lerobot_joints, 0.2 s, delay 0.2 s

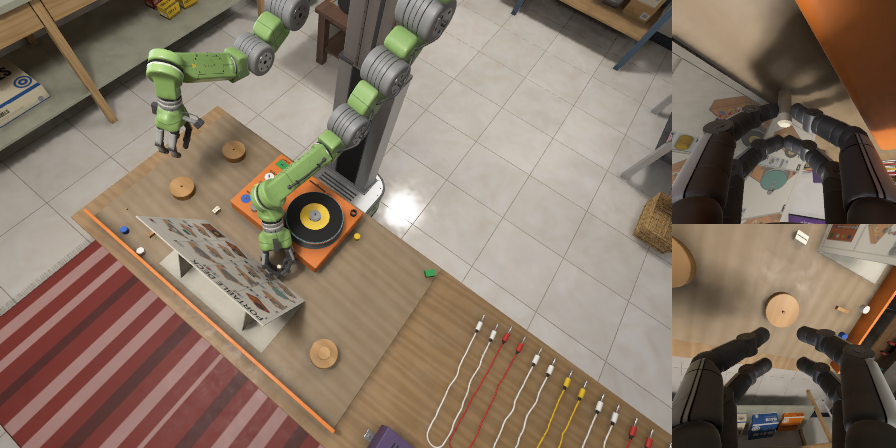R joints 0 25 26 69 130 134 107, 655 -197 208, 25 0 -97, 89 39 24, 26, tips 18 -22 147, 18 21 147, -18 21 147, -18 -22 147. L joints -6 41 -8 55 126 83 129, 707 249 52, 37 44 -82, -77 64 0, 9, tips 19 13 146, 18 -12 146, -18 -6 143, -18 7 143. Torso joints 830. Base. Camera 931 517 1114, -39 -20 -90, -62 78 10
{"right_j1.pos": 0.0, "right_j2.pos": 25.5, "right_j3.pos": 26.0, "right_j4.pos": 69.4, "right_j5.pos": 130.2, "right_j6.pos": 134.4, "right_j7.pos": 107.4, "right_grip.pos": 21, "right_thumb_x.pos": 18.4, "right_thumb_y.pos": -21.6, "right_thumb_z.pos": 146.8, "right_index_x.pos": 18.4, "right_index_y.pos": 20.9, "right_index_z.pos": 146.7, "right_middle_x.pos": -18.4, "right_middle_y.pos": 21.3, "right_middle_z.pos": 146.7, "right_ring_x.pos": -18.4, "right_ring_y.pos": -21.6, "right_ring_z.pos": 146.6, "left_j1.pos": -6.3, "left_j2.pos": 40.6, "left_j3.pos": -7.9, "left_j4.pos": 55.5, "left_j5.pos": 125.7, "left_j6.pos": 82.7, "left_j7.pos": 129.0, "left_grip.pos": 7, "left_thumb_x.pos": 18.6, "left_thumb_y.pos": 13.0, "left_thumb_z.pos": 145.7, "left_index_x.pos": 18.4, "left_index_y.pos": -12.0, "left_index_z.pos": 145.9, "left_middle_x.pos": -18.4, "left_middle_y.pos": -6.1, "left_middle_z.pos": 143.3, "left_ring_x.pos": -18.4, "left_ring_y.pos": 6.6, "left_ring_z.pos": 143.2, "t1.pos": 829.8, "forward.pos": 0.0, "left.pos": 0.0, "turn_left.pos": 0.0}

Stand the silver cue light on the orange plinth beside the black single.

{"right_j1.pos": 0.0, "right_j2.pos": 25.4, "right_j3.pos": 26.0, "right_j4.pos": 69.4, "right_j5.pos": 130.2, "right_j6.pos": 134.4, "right_j7.pos": 107.4, "right_grip.pos": 21, "right_thumb_x.pos": 18.4, "right_thumb_y.pos": -21.5, "right_thumb_z.pos": 146.8, "right_index_x.pos": 18.4, "right_index_y.pos": 20.8, "right_index_z.pos": 146.7, "right_middle_x.pos": -18.4, "right_middle_y.pos": 21.1, "right_middle_z.pos": 146.7, "right_ring_x.pos": -18.4, "right_ring_y.pos": -22.0, "right_ring_z.pos": 146.6, "left_j1.pos": -6.3, "left_j2.pos": 38.8, "left_j3.pos": -4.5, "left_j4.pos": 61.0, "left_j5.pos": 123.2, "left_j6.pos": 92.3, "left_j7.pos": 123.5, "left_grip.pos": 0, "left_thumb_x.pos": 18.6, "left_thumb_y.pos": -3.3, "left_thumb_z.pos": 138.5, "left_index_x.pos": 18.4, "left_index_y.pos": 11.0, "left_index_z.pos": 134.5, "left_middle_x.pos": -18.4, "left_middle_y.pos": 10.1, "left_middle_z.pos": 134.9, "left_ring_x.pos": -18.4, "left_ring_y.pos": -9.6, "left_ring_z.pos": 134.8, "t1.pos": 829.8, "forward.pos": 0.0, "left.pos": 0.0, "turn_left.pos": 0.0}
